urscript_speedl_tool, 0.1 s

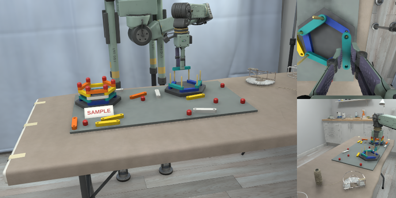R 138 356 1363, 0 100 0, -18 0 98, 17. Base. Camera 470, -2 36 93, 100 4 0

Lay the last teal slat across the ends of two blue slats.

speedl(in_tool([0.001, 0.000, 0.114, 0.00, 0.00, 0.00]), a=5)
rq_move(255)
set_base([0.000, 0.000, 0.00])
